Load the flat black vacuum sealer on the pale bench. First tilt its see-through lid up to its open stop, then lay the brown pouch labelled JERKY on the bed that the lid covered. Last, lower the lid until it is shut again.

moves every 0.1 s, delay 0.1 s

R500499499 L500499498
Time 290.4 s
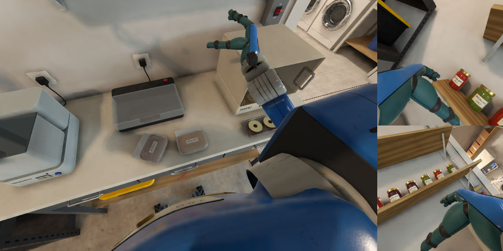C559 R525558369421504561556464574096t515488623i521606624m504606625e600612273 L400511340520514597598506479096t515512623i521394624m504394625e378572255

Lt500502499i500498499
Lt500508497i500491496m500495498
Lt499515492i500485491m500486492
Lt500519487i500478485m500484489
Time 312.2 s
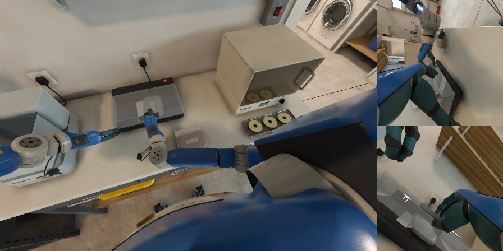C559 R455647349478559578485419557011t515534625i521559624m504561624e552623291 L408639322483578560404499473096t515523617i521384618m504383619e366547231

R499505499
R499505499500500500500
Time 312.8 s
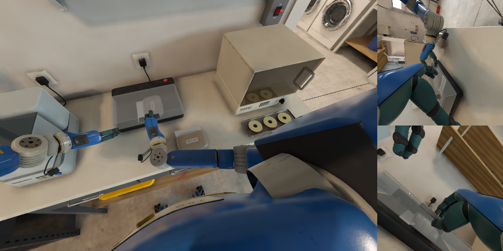C559 R455649349478557579485418555012t515533625i521559624m504561624e552623291 L408639322483578560404499473096t515523617i521384618m504383619e366547231

R499505499t503515495i500497500
hold
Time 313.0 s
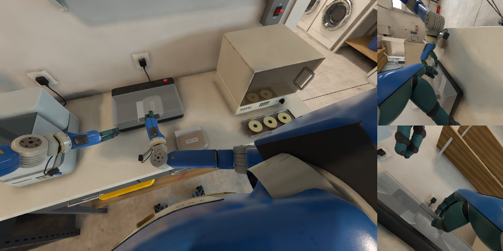C559 R456650349478557579485418555012t515533625i521559624m504561624e552623291 L408639322483578560404499473096t515523617i521384618m504383619e366547231

hold
hold
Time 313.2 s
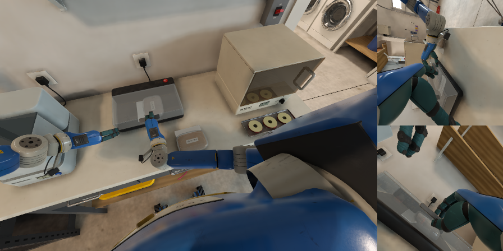C559 R456651349478557579485418555012t515533625i521560625m504562624e551623291 L408639322483578560404499474096t515523617i521384618m504383619e366547231

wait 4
Rt501508498i500498500m500499500
R499500499t499500500i500499500m500499500
R499500498t500498500i500502500m500502500
R499500497t500496500i500505500m500505500
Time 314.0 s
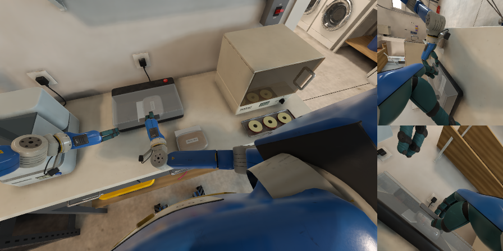C559 R456651349478557579485418555013t515532625i521560625m504562625e552623291 L408639322483578560404499473096t515523617i521384618m504383619e366547231

R501499497t501489499i500512500m500511500
R502499496t501487499i500515500m500511501 L501499499
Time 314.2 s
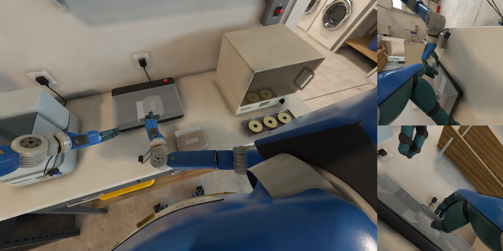C559 R455651348478558579485418556020t515529625i521563625m504565624e552624290 L408639322483578560404499473096t515523617i521384618m504383619e366547231

R504499493t500491499i500509500m500507500
R505499488t500497499i500503500m500502500
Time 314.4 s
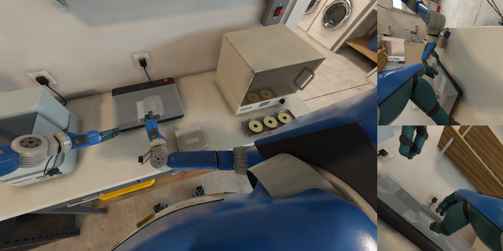C559 R456651348478558579484418556037t515521625i521573625m504573625e553624290 L408639322483578560404499473096t515523617i521384618m504383619e367547231

R509496478t500499500m500501500e508502493
R511491469498500499500t500498500i500502500m500503500e512503490
